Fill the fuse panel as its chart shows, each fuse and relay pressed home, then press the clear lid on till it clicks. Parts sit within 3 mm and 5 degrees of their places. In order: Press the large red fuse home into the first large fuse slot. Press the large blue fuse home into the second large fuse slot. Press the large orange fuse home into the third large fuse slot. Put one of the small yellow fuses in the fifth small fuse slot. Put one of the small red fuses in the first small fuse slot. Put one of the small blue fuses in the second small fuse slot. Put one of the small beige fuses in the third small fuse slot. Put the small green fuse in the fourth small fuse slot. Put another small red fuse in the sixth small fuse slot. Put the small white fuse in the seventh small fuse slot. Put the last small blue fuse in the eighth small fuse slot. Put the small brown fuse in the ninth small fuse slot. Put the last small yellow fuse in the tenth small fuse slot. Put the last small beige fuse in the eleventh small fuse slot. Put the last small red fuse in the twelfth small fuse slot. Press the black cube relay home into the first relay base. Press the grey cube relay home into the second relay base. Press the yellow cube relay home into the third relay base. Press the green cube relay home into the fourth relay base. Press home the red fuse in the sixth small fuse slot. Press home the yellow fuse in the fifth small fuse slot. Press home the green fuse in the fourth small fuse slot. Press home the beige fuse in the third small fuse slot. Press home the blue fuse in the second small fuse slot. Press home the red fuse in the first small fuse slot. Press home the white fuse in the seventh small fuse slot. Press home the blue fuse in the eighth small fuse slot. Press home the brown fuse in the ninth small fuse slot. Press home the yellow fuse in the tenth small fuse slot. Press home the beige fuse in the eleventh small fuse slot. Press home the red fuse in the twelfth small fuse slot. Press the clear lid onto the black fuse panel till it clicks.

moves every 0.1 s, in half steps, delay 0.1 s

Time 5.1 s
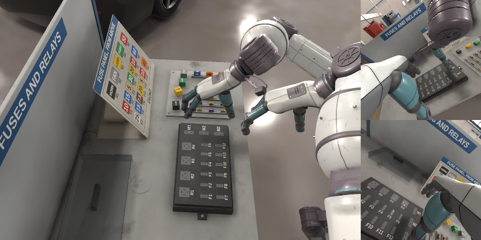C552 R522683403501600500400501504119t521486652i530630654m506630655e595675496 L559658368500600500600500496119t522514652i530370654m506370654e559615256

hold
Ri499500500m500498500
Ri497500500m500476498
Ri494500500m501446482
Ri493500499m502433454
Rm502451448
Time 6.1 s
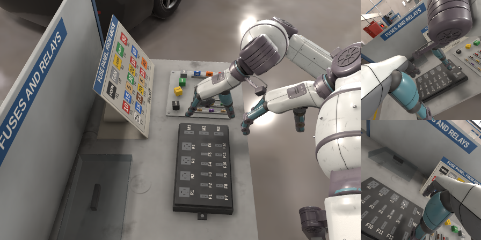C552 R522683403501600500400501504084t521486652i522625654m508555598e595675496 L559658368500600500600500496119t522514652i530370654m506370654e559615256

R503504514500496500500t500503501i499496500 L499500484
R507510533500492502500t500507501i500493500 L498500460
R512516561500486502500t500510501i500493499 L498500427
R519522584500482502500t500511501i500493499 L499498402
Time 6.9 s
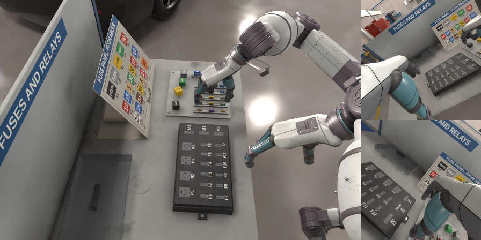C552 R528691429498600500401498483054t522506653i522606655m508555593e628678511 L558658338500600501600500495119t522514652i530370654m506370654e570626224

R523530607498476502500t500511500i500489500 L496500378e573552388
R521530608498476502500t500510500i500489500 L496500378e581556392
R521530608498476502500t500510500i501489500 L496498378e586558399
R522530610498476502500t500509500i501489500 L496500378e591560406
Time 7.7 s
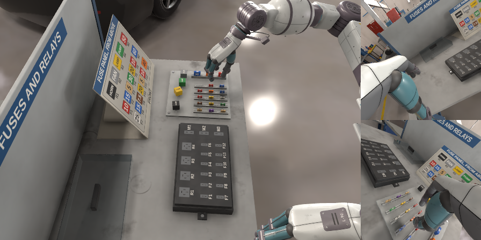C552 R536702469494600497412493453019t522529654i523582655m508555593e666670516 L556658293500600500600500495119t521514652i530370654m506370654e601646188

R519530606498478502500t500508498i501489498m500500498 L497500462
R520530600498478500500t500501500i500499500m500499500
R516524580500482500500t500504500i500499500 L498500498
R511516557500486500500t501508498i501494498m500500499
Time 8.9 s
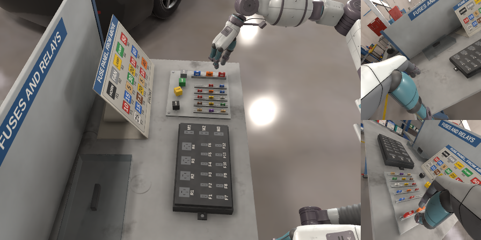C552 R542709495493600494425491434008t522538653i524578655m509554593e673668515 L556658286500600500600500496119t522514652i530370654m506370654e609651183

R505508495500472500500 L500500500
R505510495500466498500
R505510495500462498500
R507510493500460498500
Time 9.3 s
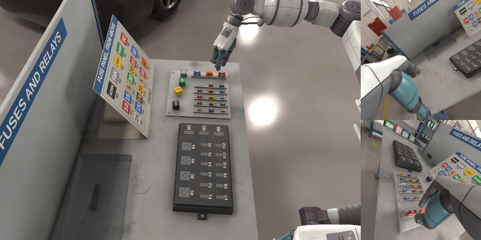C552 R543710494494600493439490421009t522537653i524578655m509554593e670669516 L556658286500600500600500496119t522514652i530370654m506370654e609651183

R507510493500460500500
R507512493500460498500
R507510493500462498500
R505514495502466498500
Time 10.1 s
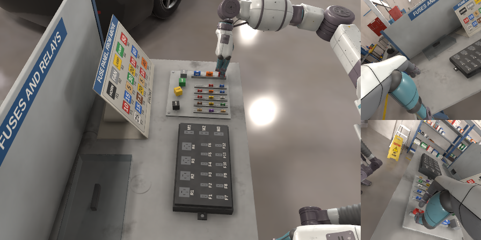C552 R545717492498600491477491403009t522537653i523578655m509554593e657674516 L556658286500600500600500496119t522514652i530370654m506370654e609651183

R500530500
R500520500
R500510500
hold
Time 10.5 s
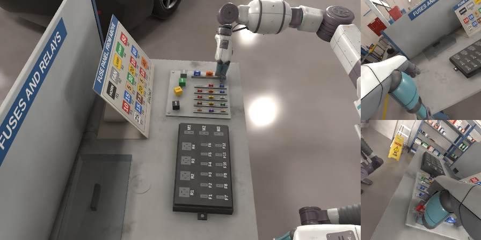C552 R545722492498600491477491403008t522538653i523578655m509554593e657675516 L556658286500600500600500496119t522514652i530370654m506370654e609651183

hold
R500502500
R500494500t500499501
R500484500
R500476500
R500474500
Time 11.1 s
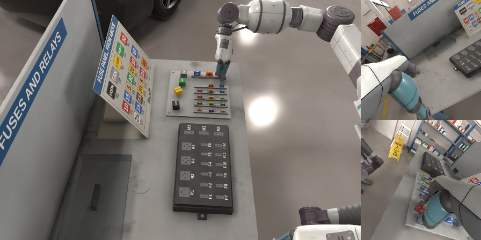C552 R546721492498600491477491403009t521537654i523578655m509554593e658675516 L556658286500600500600500496119t522514652i530370654m506370654e609651183

R500484500
R500494500
hold
hold
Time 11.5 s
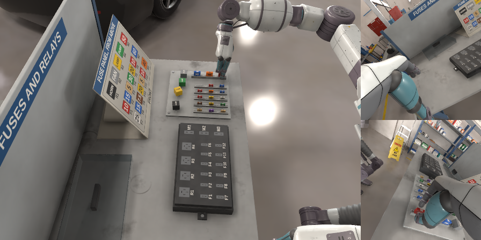C552 R546718492498600491477491403009t521537654i523578655m509554593e658674516 L556658286500600500600500496119t522514652i530370654m506370654e609651183

Rt500505499i500497500
Rt500507499i500496500
Ri500495500
Rt500504500i500495500
Rt500503500i501495500
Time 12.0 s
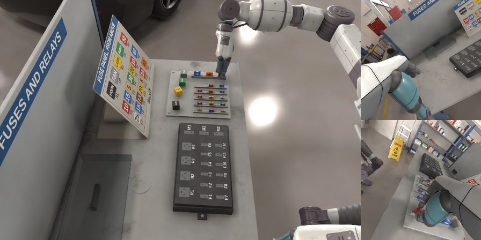C552 R546718492498600491477491403000t521543653i524573655m508554593e658674516 L556658286500600500600500496119t522514652i530370654m506370654e609651183

Rt500503500i501495500
Rt500504500
Rt501504499i501495498m500500499
Rt501509497i501490496m500500496
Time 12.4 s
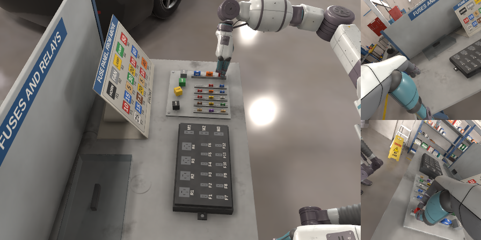C552 R546718492498600491477491403000t521545653i525571656m508554593e658674516 L556658286500600500600500496119t522514652i530370654m506370654e609651183

Rt501514495i502485494
R500492500i502486495m500500496
R500476500t501514495m500500496
R497456495m500500496
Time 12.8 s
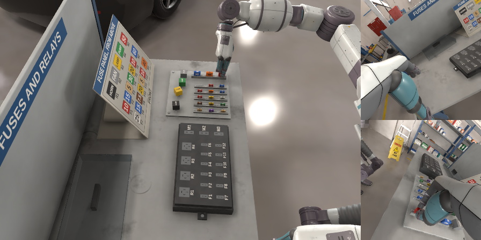C552 R546716493498600491477491403000t521546653i524570655m509554588e657674516 L556658286500600500600500496119t522514652i530370654m506370654e609651183

R493442487m500500496
R485442466
R474456440t502513496m500500496
R463476416e459508498
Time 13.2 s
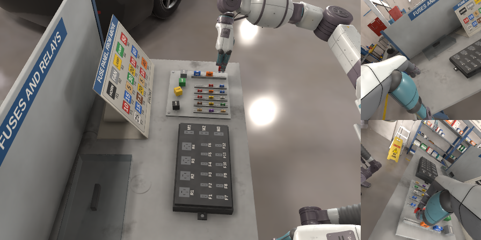C552 R544706488498600491477491403000t521546652i524570655m509554584e655675516 L556658286500600500600500496119t522514652i530370654m506370654e609651183

R456490401m500500496e448508496
R453498395e444510493
R452502393m500501498e441514491
R452500393
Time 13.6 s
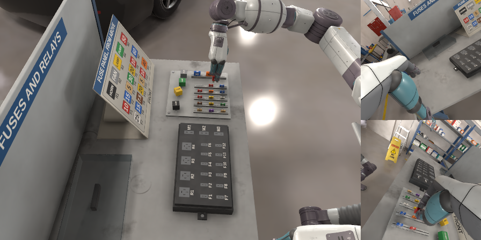C552 R533704466498600492477492403000t521546653i524570655m509555580e642677515 L556658286500600500600500496119t522514652i530370654m506370654e609651183

R454500393
R454498393
R455500395
R453500395e428508478
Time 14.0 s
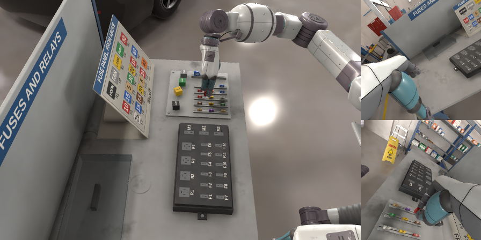C552 R525704447499600492477492403000t521546653i524570655m509555579e631680512 L556658286500600500600500496119t522514652i530370654m506370654e609651183

R452500393
R455498397
R459500404
R466500421
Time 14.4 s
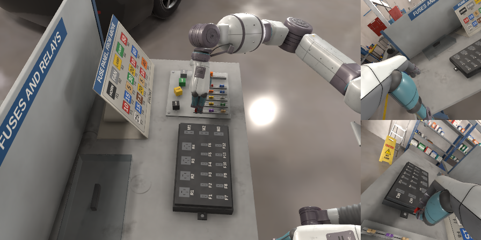C552 R516704427499600492477492403000t521546653i524570655m509555579e615682507 L556658286500600500600500496119t522514652i530370654m506370654e609651183

R474500442
R482500459
R486500468e482500489
R488500472e484496491
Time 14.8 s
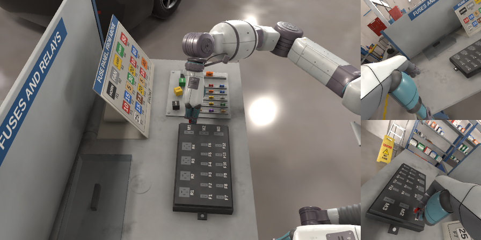C552 R510704415499600491477491403000t521546653i524570655m509555579e604684501 L556658286500600500600500496119t522514652i530370654m506370654e609651183

R489500474
R491506477
R493510485
R496512493
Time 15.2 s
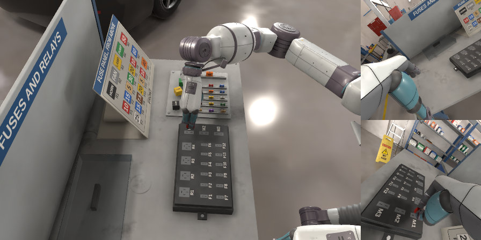C552 R508705410499600491477491403000t521546653i524570655m509555579e601684499 L556658286500600500600500496119t522514652i530370654m506370654e609651183

hold
hold
hold
R501504504500504502500
R499508506500506502500
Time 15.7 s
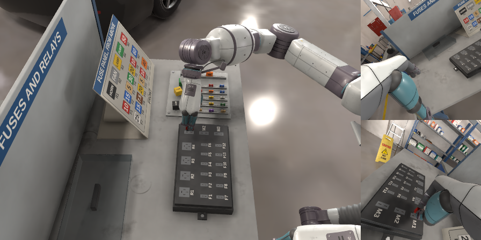C552 R508706410498600491477491403000t521546653i524570655m509555579e600684499 L556658286500600500600500496119t522514652i530370654m506370654e609651183

R499510506
R498508502
R500510500
R500512500
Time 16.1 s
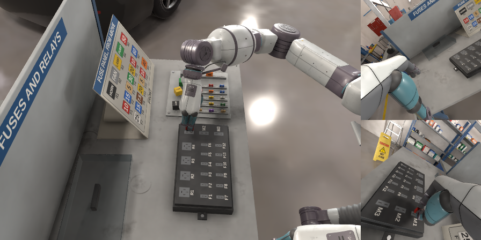C552 R508708411497600491475491404000t521546653i524570655m509555579e602685500 L556658286500600500600500496119t522514652i530370654m506370654e609651183

R500512500t503514495m500501499
R500512500
hold
hold
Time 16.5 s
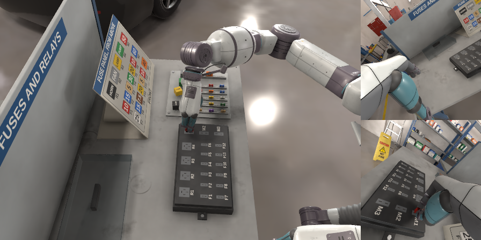C552 R508710410497600491475491404000t521546652i524570655m509556578e602685500 L556658286500600500600500496119t522514652i530370654m506370654e609651183

hold
R500512502t504519493i504480492
R500518502t504521493i504479492
R500522502t504521492
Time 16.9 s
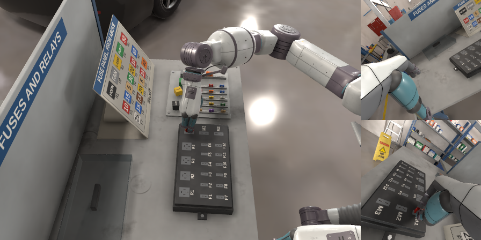C552 R508711411497600491475491404000t522547652i526570655m509556578e603686500 L556658286500600500600500496119t522514652i530370654m506370654e609651183

R500524500i502478491
R500528500500500498500
R498530500
R498530502t503520493
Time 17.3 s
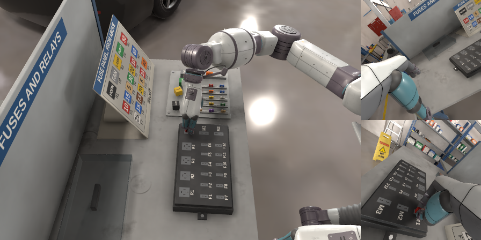C552 R508712410497600491475490404000t521548652i524570655m509556578e603687500 L557658286500600500600500496119t522514652i530370654m506370654e609651183

hold
hold
hold
R498514500t503515495i503483494
R498510500t501505498i501494498
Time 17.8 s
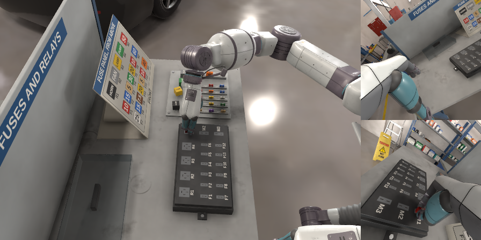C552 R508713411497600491475490404000t519548652i524570655m509556578e603687500 L557658286500600500600500496119t522514652i530370654m506370654e609651183

R498506500t500499500i500501500
R498504500
Rt500499500
Ri500500499
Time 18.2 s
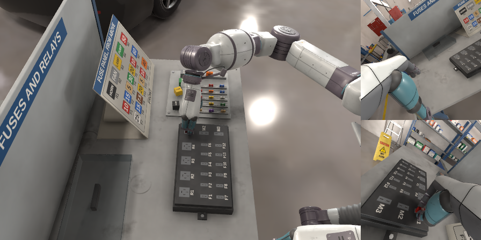C552 R508713411498600491475491404000t519546652i524572655m509556578e603687500 L556658286500600500600500496119t522514652i530370654m506370654e609651183

Rt500497500i499502500
Rt501492501i499507500m500498503
Rt502490501i499508500m500500505
Rt502489502i499505500m500499506
R500502502t502490502i500501500m500497507
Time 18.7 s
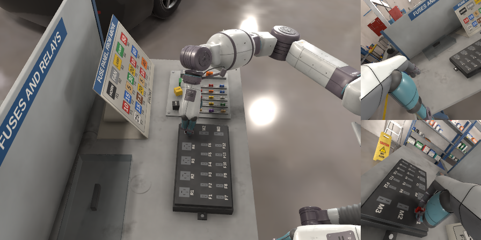C552 R508713410498600491475491404004t520542652i523578655m509555581e603687500 L556658286500600500600500496119t522514652i530370654m506370654e609651183

R500496502t502491501m500498506
R500482502t501492501m500499505e500484502
R501466506e500482502
R501452514500502500500t499503500m500500503e503480504
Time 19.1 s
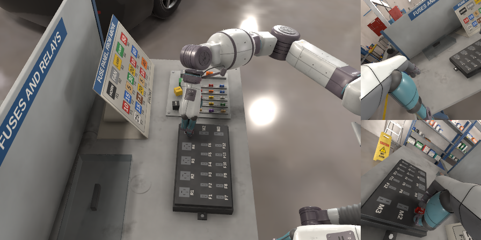C552 R508712411498600491475491404013t522532653i523579655m509553589e603686500 L556658286500600500600500496119t522514652i530370654m506370654e609651183

R502458530500506500500t499506500m500501503
R504472550500510500500
R504488573500512500500
R506496591500514500500
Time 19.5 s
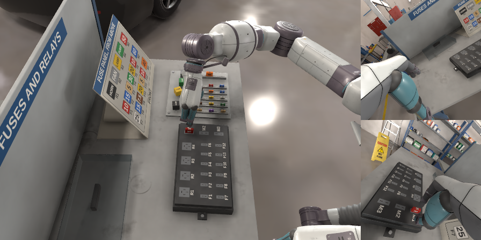C552 R508704416497600491471491405010t521536653i523579655m509554592e605683502 L556658286500600500600500496119t522514652i530370654m506370654e609651183

R507500605500518500500e563488530
R510500612500520500500e569486531
R509500617500520500500e571488529
R509500618500520500500e564488524
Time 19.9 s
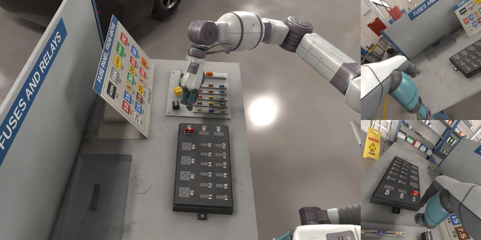C552 R510703439496600491459490409009t521537653i523579655m509554592e621681509 L556658286500600500600500496119t522514652i530370654m506370654e609651183

R507500619502520500500
R507500619502522500500
R509500617502520500500
R509502618500520500500
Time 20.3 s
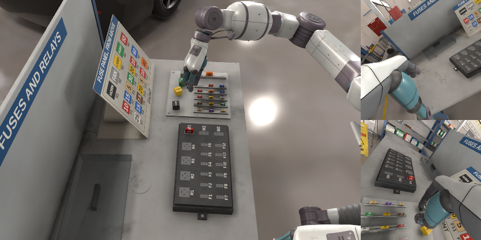C552 R512703460495600492448490415009t521537653i523579655m509554592e630679512 L556658286500600500600500496119t522514652i530370654m506370654e609651183

R509502615500520500500
R507500609502520500500
R507502595502516500500
R505506578502514500500e519490504
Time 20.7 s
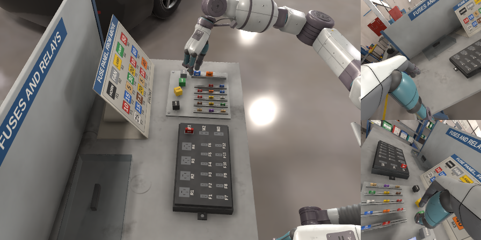C552 R514703485494600493435490424009t521537653i523579655m509554592e639678514 L556658286500600500600500496119t522514652i530370654m506370654e609651183

R505514556502510500500
R503520536502506500500
R502524520502504500500
R500512510
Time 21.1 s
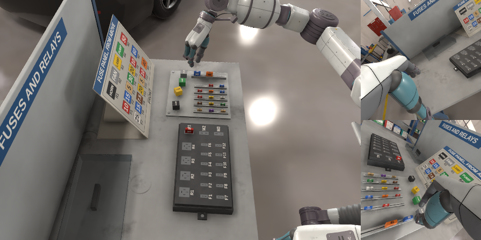C552 R515706496494600493431491428009t521537653i523579655m509554592e642677514 L556658286500600500600500496119t522514652i530370654m506370654e609651183

hold
hold
hold
R504504497500484500500
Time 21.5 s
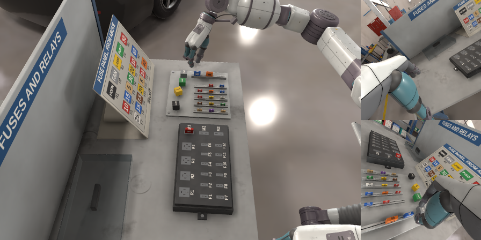C552 R515707497494600494430491429009t521537653i523579655m509554592e642677515 L556658286500600500600500496119t522514652i530370654m506370654e609651183

R507510495500468500500
R511520492500450500500
R512524489500440498500
R512528489500440498500
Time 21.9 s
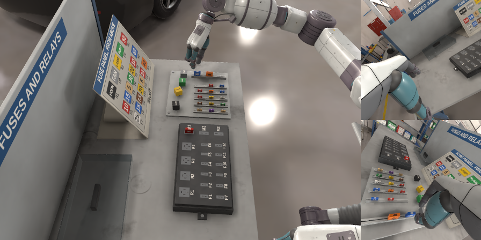C552 R516709496494600493445491417009t521537653i523579655m509554592e638679514 L556658286500600500600500496119t522514652i530370654m506370654e609651183

R509532492500452498500e451510487
R505534497500472498500
R504532497500488498500
R502524500
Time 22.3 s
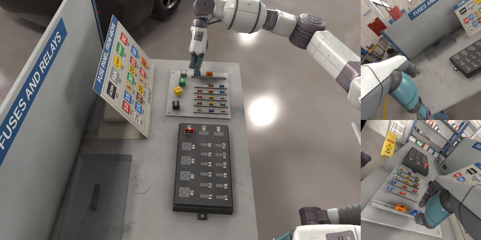C552 R518716494497600491475490404009t521537653i523579655m509554592e630682512 L556658286500600500600500496119t522514652i530370654m506370654e609651183

hold
hold
hold
Rt500502500i500499500
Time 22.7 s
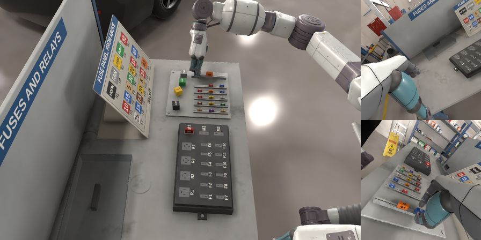C552 R518718494497600491476490403009t521537653i523579655m509554592e629682512 L556658286500600500600500496119t522514652i530370654m506370654e609651183

Rt500505500i500496500
hold
Rt500505500i501495500
Rt500505500i501495500
Rt500505500i501495500
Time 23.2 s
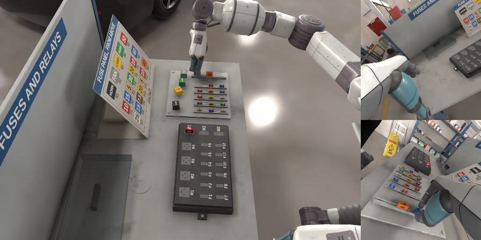C552 R518718494497600491476490403001t522543653i524574655m509554592e629682512 L556658286500600500600500496119t522514652i530370654m506370654e609651183

Rt500505500i500495500
Rt500502499i500498499
Rt501508497i501493497m500500498
Rt501513495i502488495m500499496
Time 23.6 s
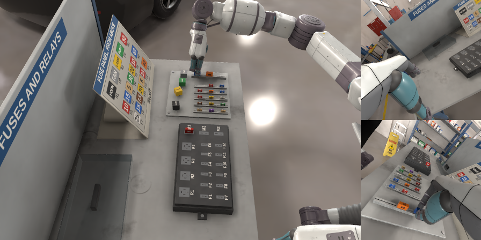C552 R519718494497600491476490403000t521545654i524571655m509554592e629682512 L556658286500600500600500496119t522514652i530370654m506370654e609651183

R500498500t501515495i502486495
R500484500m500500496
R500464500m500500496
R500442498m500500496
